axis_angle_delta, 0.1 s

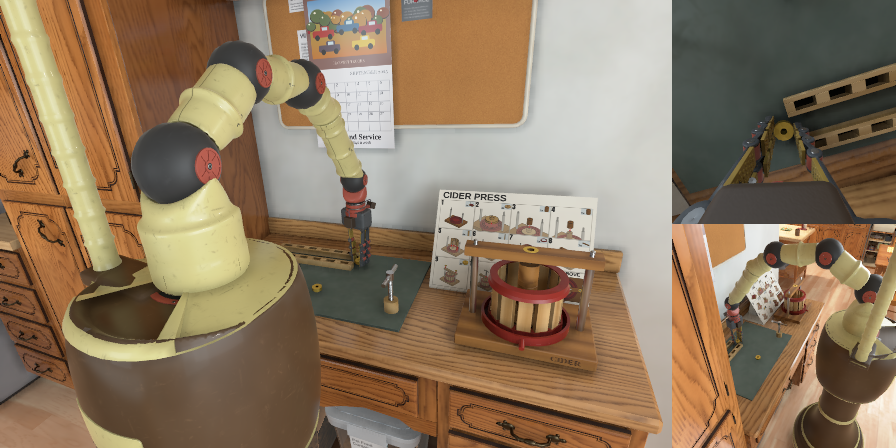R 719 108 37, 0 1 -100, 13 99 1, 30. Base. Camera -343 -541 699, 76 52 -39, 53 -84 -9

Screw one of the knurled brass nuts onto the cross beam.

position: -0.1 -0.8 3.0; rotation: -0.07 0.08 -0.99 1.0; gripper: 2.0
base: 0.0 0.0 0.0
